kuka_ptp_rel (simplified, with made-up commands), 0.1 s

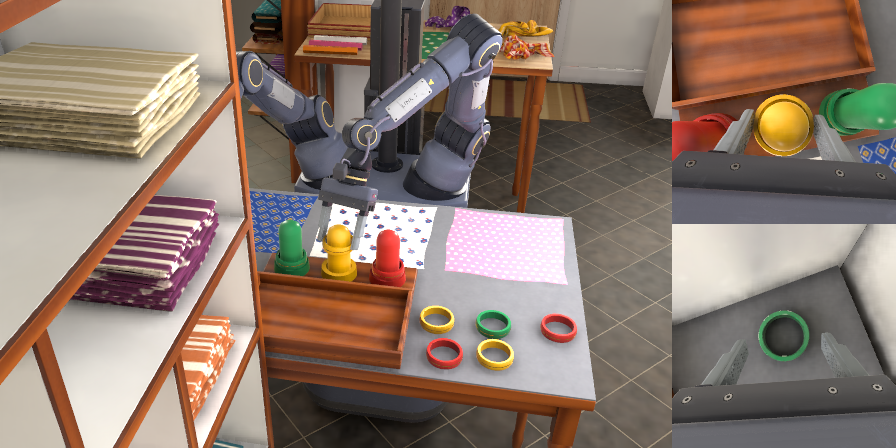R joints 3 46 -13 64 -17 37 12, 699 -359 48, 48 -13 -87, -26 -96 0, 84. L joints -27 35 9 96 -50 40 50, 528 -24 102, 48 -13 -87, -26 -97 0, 67. Torso joints 399. Base. Camera 1716 233 940, -82 -18 -55, -20 98 -2

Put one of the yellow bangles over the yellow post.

R: PTP_REL {A1 0.13, A2 0.21, A3 0.03, A4 -0.08, A5 0.03, A6 -0.16, A7 -0.05}
L: PTP_REL {A1 -0.05, A2 0.21, A3 -0.19, A4 0.15, A5 -0.24, A6 -0.35, A7 0.28}
L: GRIP(56.7)
